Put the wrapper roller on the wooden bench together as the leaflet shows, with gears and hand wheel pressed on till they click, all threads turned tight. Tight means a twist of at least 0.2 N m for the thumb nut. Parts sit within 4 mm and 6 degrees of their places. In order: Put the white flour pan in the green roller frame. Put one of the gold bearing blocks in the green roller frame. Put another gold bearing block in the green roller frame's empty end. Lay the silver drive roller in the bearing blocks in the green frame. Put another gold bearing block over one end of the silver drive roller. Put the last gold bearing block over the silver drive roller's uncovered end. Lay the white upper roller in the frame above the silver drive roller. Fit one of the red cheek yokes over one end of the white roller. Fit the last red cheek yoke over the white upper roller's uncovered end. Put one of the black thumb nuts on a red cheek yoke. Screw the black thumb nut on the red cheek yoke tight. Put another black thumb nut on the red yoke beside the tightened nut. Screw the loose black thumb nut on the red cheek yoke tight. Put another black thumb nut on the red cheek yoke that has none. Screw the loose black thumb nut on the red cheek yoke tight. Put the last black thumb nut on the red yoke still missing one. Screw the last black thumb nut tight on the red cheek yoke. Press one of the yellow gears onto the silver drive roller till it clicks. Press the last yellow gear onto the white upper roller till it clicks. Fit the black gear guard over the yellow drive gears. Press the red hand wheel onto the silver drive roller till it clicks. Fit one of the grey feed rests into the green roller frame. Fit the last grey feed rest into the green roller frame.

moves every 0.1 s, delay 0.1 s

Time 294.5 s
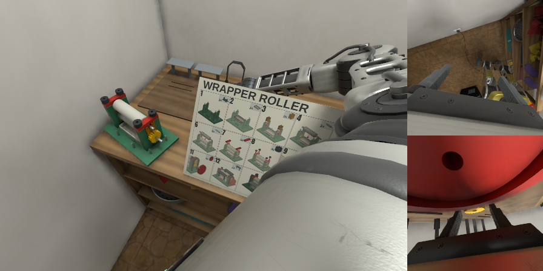C551 R511627401451568554425500433062e580548329 L406552224500600500576500565110e403502152 E460551

hold
hold
R501499501
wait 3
R500500500500500500460
R501500501500500500460
R501500501500500500460
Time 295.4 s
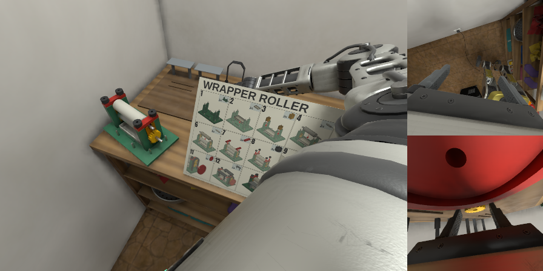C551 R512626402451568555425500433042e580548329 L406552224500600500576500565110e403502152 E460551

R500500500500500500490
R500500500500500500490
R500498500500500500490
R500491500
R499481500
R498468500501499499500
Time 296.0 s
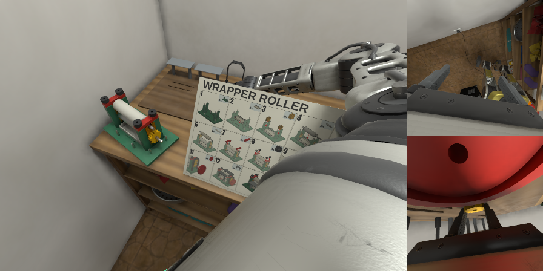C551 R512624402452568555425500434039e581545329 L406551224500600500576500565110e403502152 E460551

R494457499502497497500
R482452497507490491500
R469452493513482485500
R460456490518476479500
R457460488521472476500e485494511
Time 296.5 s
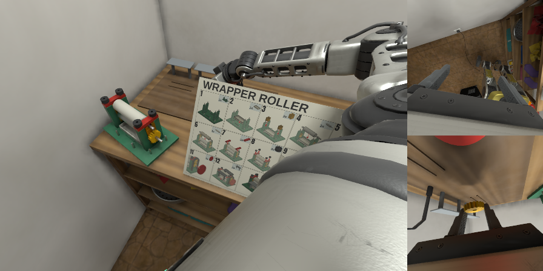C551 R504603400452569555437517424039e583539329 L406551224500600500576500565110e403502152 E460551

R457465485522470474500e480495513
R459469482522469473500e480496512
R462475479521469473500e478495512
R465479477521469473500e479493511
R469482475522469473500
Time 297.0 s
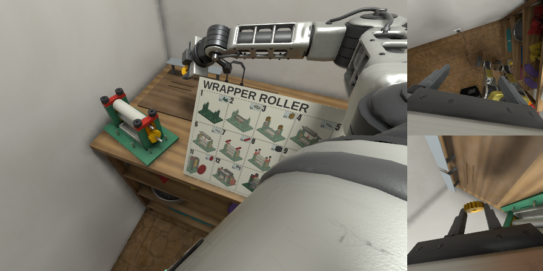C551 R480583390455569557511567427039e571535336 L406551224500600500576500565110e403501152 E460551

R473486472522469472500
R476490470521469472500
R479495468520469472500
R483499465520469472500
R486503463520469471500
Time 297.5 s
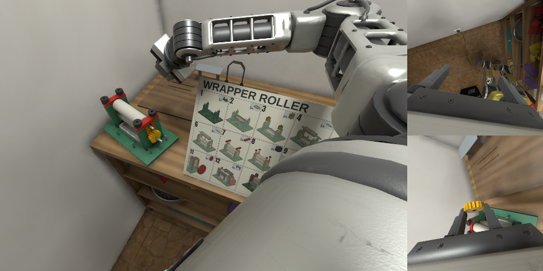C551 R467578374457569559576563482039e561532340 L406551224500600500576500565110e403501152 E460551

R490507461520470471500e480490506
R493512459520470471500e480490505
R497516456519469471500e479495504
R500519454518469471500
R503522455517471472500
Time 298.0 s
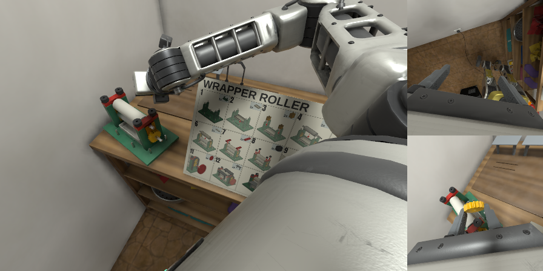C551 R463583351460569561587509548039e550528342 L406551224500600500576500565110e403501152 E460551

R505522458516475475500
R505519466512480481500
R505514476508486487500
R503508488504493493500
hold
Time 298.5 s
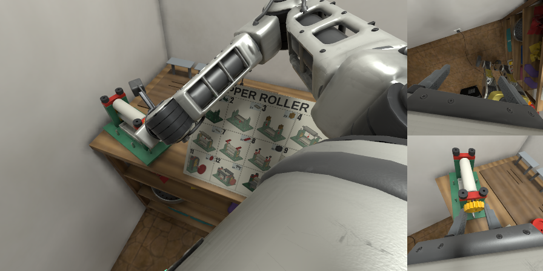C551 R466593333462569562559467573039e538530343 L406551224500600500576500565110e403501152 E460551

hold
hold
R501506502
R502512503500500500500
R503517505
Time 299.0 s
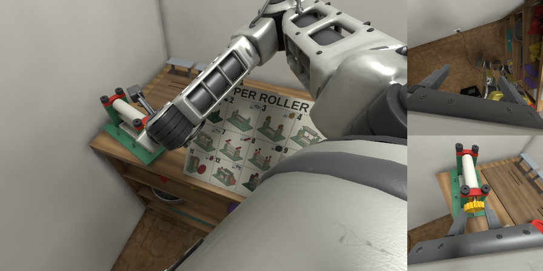C551 R466595334462569562559466574039e538531343 L406551224500600500576500565110e403501152 E460551

R503519507
R501519508
R498516508
R496510507
R495504506
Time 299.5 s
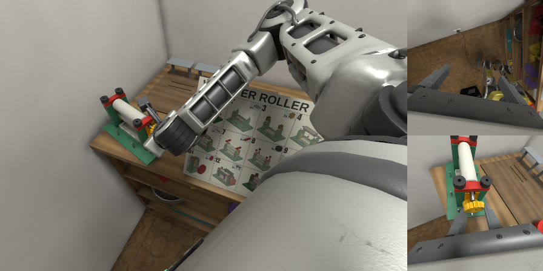C551 R466604338462569562559466574039e539535342 L406551224500600500576500565110e403501152 E460551

R496501503
hold
hold
hold
R499499501
R497499502
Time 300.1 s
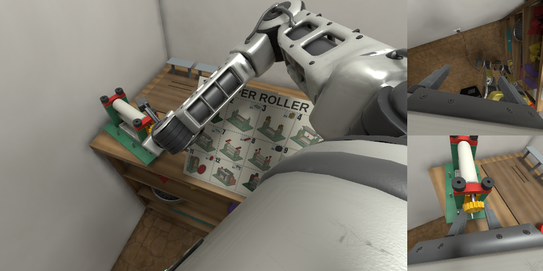C551 R465604339462569562559466574039e538535342 L406551224500600500576500565110e403501152 E460551

R496500503
R495500504
R495500504
R495500504
R496500503
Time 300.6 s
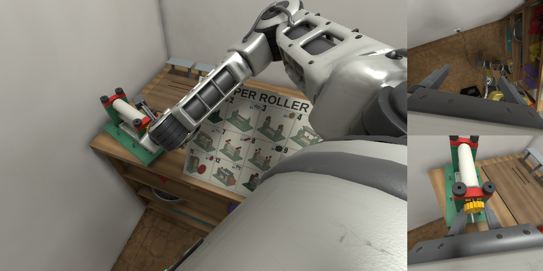C551 R462604341462569562559466574039e537535342 L406551224500600500576500565110e403501152 E460551

R496500503
R497500503
R497500502
R496500503
R495500504
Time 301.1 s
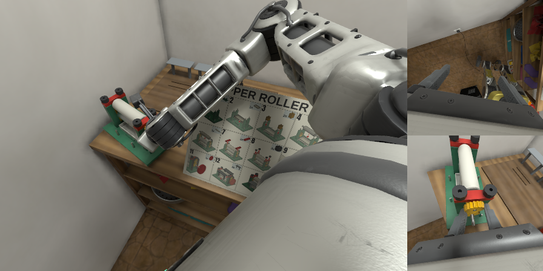C551 R461604342462569562559466574039e536535343 L406551224500600500576500565110e403501152 E460551

R494500505
R492500506
R491500507
R490500508
R489500509
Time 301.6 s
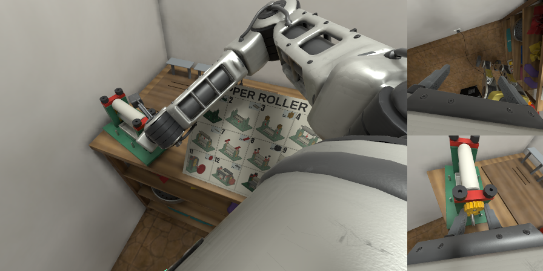C551 R460605342463570562559466574039e535534343 L406551224499600500576500565110e403501152 E460551

R488500510
R498501501500500501500
hold
R498501502
R498501502501499500500
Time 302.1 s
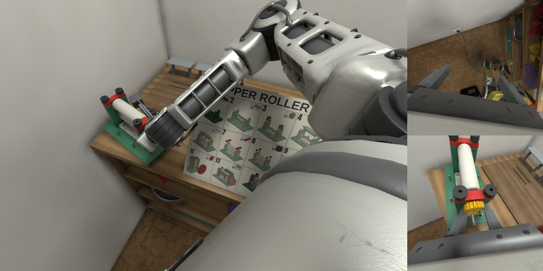C551 R461604341463570561559466573039e536534343 L406551224500600500576500564110e403501152 E460551

hold
hold
R497500503500500501500
R496500504
R495500505
R494500506501499501500
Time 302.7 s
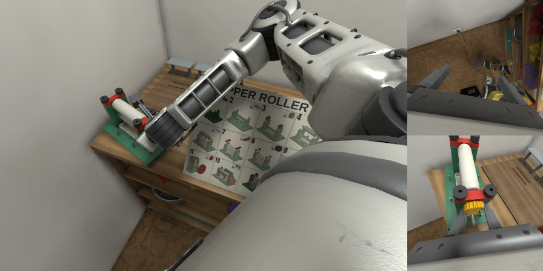C551 R461604341463570561559466574039e536534343 L406551224500600500576500565110e403501152 E460551

R493500507
R492500507
R490500508501500501500
R489500509
R488500510
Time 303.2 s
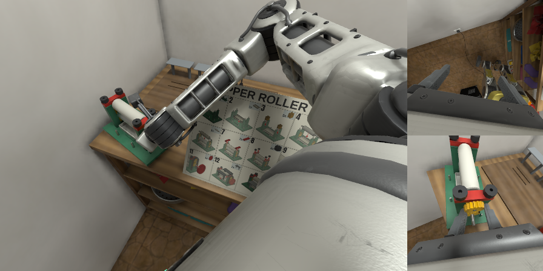C551 R460605342464570562559466573039e535534343 L406551224499600500576500565110e402501152 E460551

R487500511
R486500512
R485500513
R484500513
R483500514
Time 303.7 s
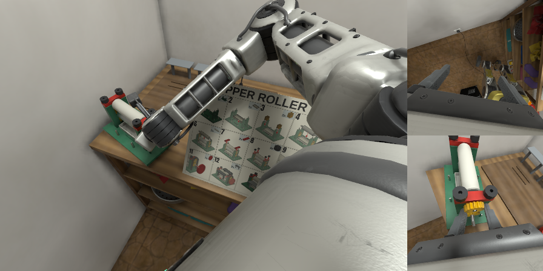C551 R460605342465570562558465573039e534534343 L406551224499600500576500565110e402501153 E460551

R498502502500500500500
hold
hold
hold
hold
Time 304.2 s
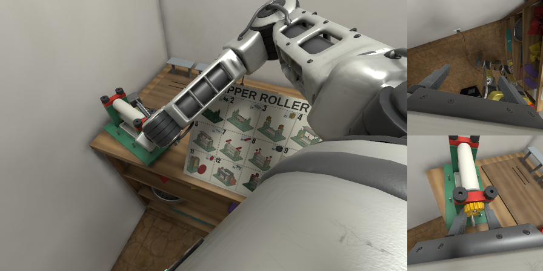C551 R461604342465571562558465573039e535534343 L406551224500600500576500564110e403501152 E460551

hold
R498502501
R499502500
R500502500
R501502499
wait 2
R499502500500500500540
R498502502500500500540
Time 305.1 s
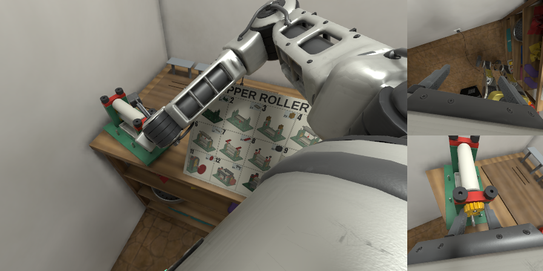C551 R461604342465570562559465573039e535534342 L406551224500600500576500565110e403501152 E460551

R498502502500500500540
R499499500500500500525
R502490494
R505480490499500501500
R506467496497504503500
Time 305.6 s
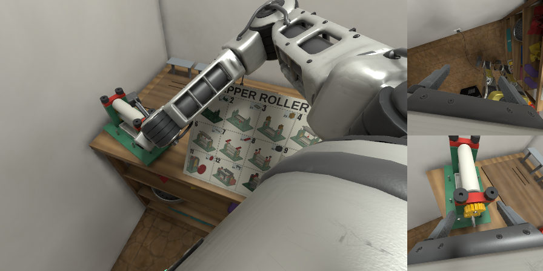C551 R461602340465570562559465573094e536532342 L406551224500600500576500565110e403501152 E460551

R507457508495511507500
R510458523491522514500
R514464536487531520500
R516471542485536523500
R517475542485538524500
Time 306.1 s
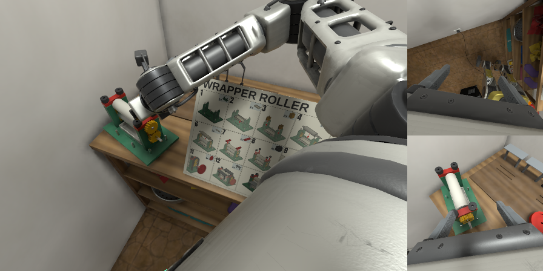C551 R466582351470573562587494549094e550526342 L406551224500600500576500565110e403501152 E460551

R518479541487538523500
R519482540488538523500
R520485539489539523500e515498497
R522487538490539523500
R523489537492539523500
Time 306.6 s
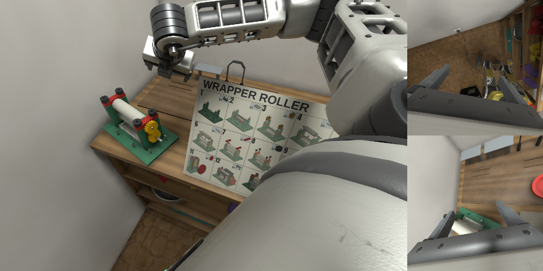C551 R477571373482577561589539477094e559526341 L406551224500600500576500564110e403501152 E460551

R524493535493540523500
R524495535494540523500
R525498534495540523500
R527500534496540523500
R528503533497540523500
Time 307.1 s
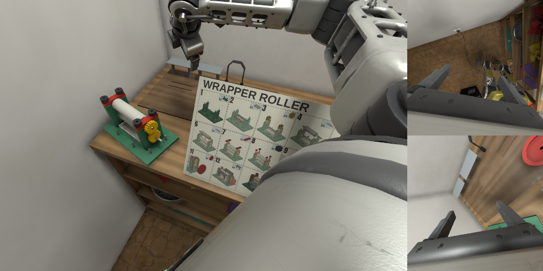C551 R490568392494580560526559424094e563528340 L406551224500600500576500565110e403501152 E460551

R529505532498540523500
R530508531498541522500e503502499
R531510530500541522500
R531512530501541522500
R533516529502541521500
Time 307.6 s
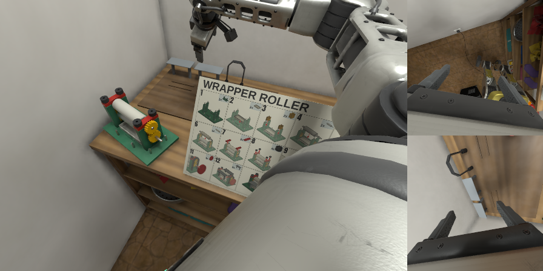C551 R506572409505581558443550435094e565531339 L406551224500600500576500565110e403501152 E460551

R534518528503541521500
R535521527504541521500
R536523525505541521500
R534524523506539519500
R531523521506535517500
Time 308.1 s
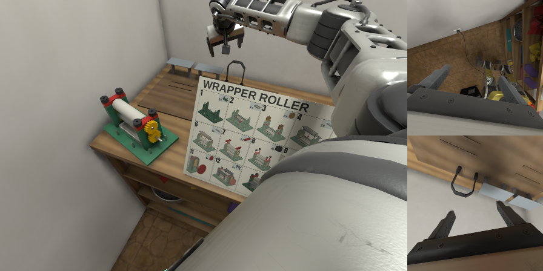C551 R525584424516582554402519501094e563536339 L406551224500600500576500565110e403501152 E460551

R525519516505528513500
R518514511504519509500
R509507505503510504500
R503502501501503501500
hold
